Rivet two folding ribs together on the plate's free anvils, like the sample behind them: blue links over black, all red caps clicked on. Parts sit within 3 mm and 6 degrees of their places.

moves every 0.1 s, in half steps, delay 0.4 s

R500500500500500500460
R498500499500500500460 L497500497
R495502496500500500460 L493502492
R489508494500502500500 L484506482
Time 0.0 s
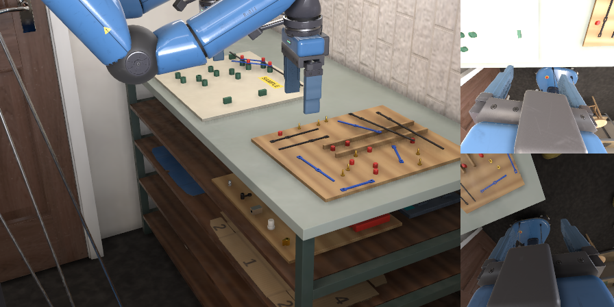C528 R532623521500600500525500403094e459589498 L486641649500600500525500403094e419595608

R483514489500504500460 L474510471
R473520483500504500460 L460516457
R465526477500506500471 L448522447
R459530472500508500500 L435530437
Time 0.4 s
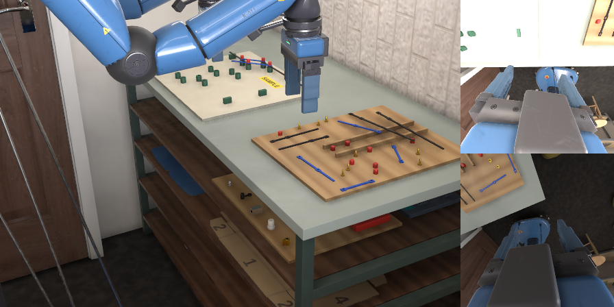C528 R531624521500600500525500403065e458590498 L485642647500600500525500403094e417596606

R453532469500508500500 L427536428
R451532468500508500500 L421540426
R451530468500508500500 L419542429
R451526468500508500500 L418546433
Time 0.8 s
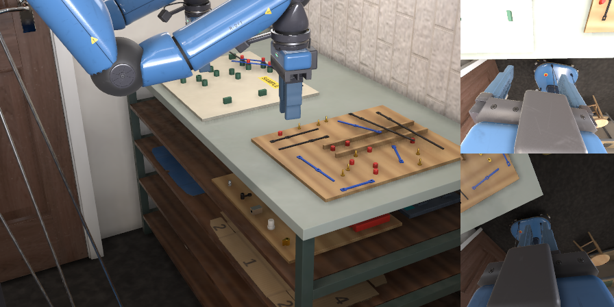C528 R524629516500600500520500402022e450595494 L474647636500600500525500403094e404601598

R453522469500508500500 L418550436
R453518469500508500500 L418552439
R451516468500508500500 L417552443
R451514468500508500500 L415554446
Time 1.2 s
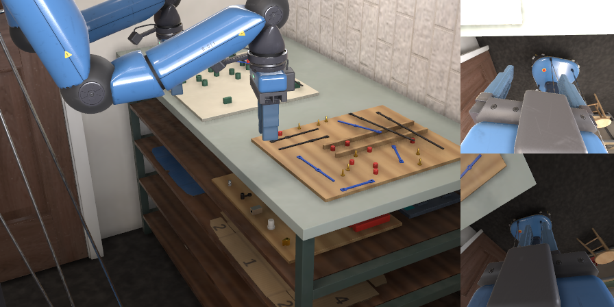C528 R513636509500600500514500401022e438600490 L456656620500600500525500403094e383604587

R451510468499508502500 L413558448
R452506467499508502500 L414562454
R451504468500508500500 L414564456
R454500471500508500500 L418562462
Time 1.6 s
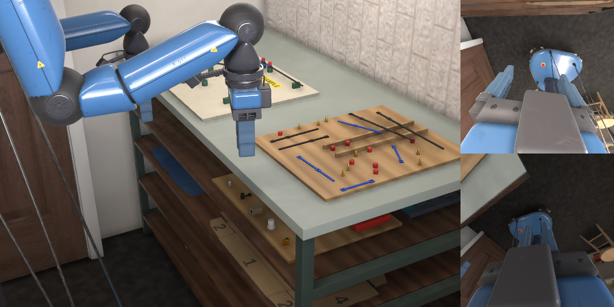C528 R502640502500600500508500400022e427603486 L438668607500600500525500403094e363601579

R456498472500508500500 L421560467
R462496474499506502500 L432554473
R468496479499506502500 L442546479
R475496483 L453538485
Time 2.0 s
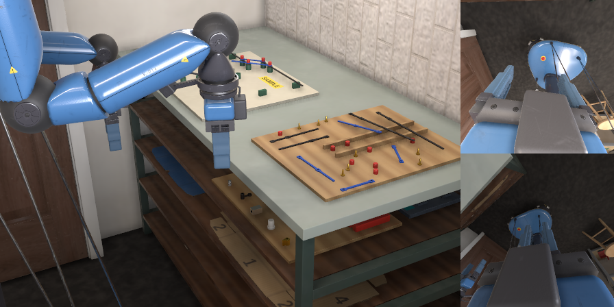C528 R492640495500600500502500400022e415604484 L419682598500600500525500403094e347595576

R480496486500504500500 L465528489
R486496491 L478518492
R494498495 L490510497
R498500499 L496504499
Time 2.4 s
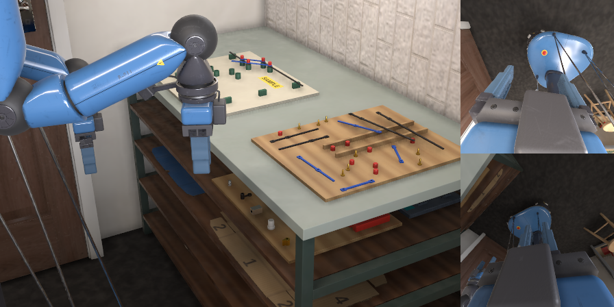C528 R484640490500600500498500400022e408604483 L405692593500600500525500403094e340591576

R500500500
hold
hold
E497500
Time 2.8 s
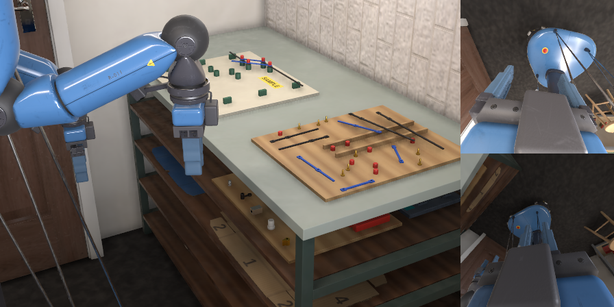C528 R482639489500600500496500400022e406603483 L402695592500600500525500403094e339590576

E481500
E452500
E418501
E388501
E369501
E362501
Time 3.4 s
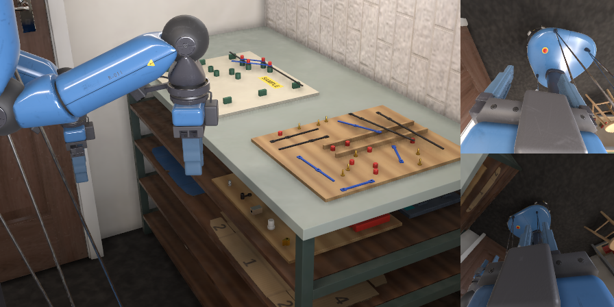C528 R482639489500600500496500400022e406603483 L402695592500600500525500403094e339590576

E370501
E392501
E424501
hold
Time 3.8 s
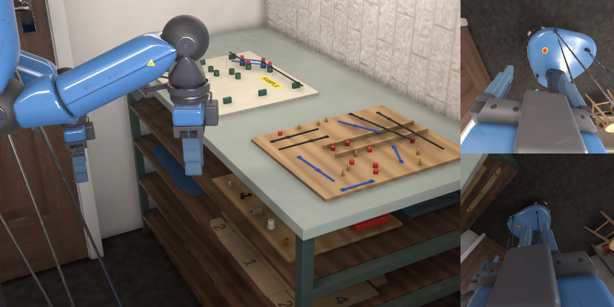C528 R482639489500600500496500400022e406603483 L402695592500600500525500403094e339590576

hold
hold
hold
hold
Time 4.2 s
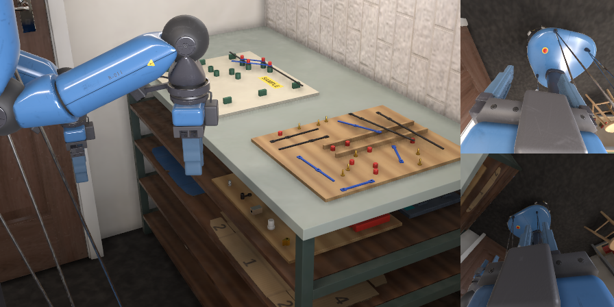C528 R482639489500600500496500400022e406603483 L402695592500600500525500403094e339590576

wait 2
B501501502
B505505509
B512511519
B519517529
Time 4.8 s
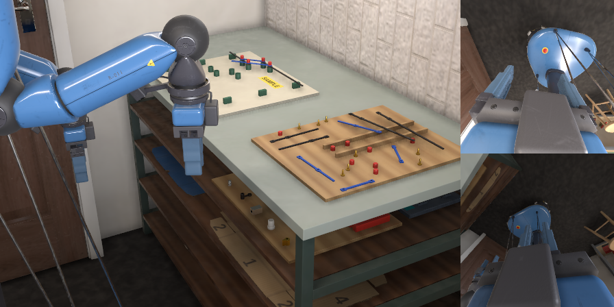C528 R482639489500600500496500400022e406603483 L402695592500600500525500403094e339590576

B524522538
B529527547
B533532554
B535535560
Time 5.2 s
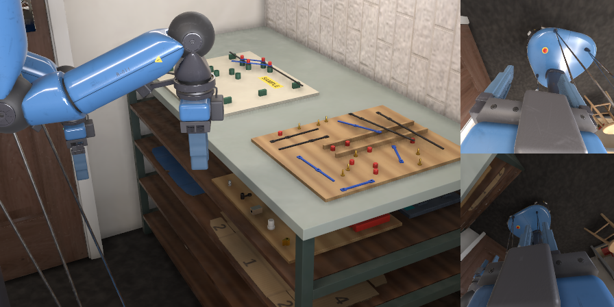C528 R487639499500600501502501400022e412603489 L402695597500600500530500405094e340590579

B537537564
B539539566
B540540567
B539539566
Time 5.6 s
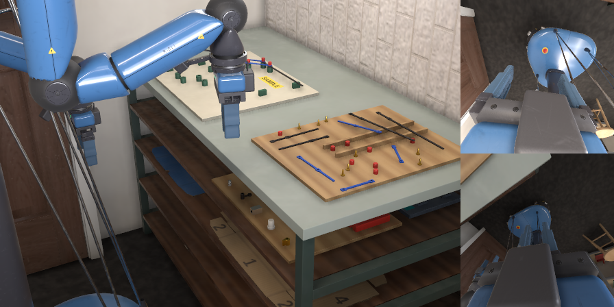C528 R501639534500600500518500402022e428603512 L401695618500600500545500411094e342590589

B537538564
L498500500 B535535560
B532531555
B528527548
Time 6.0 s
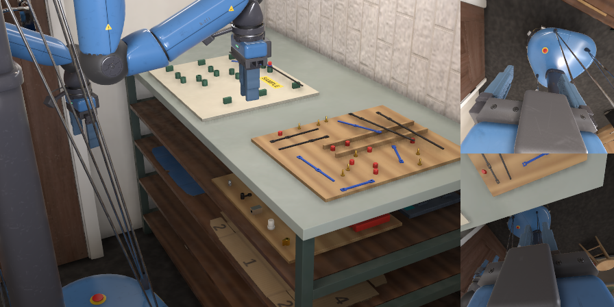C528 R509639581500600500537500407022e442603544 L394695642500600500563500422094e343590601

B523522539
B518517530
B513511520
B506505509
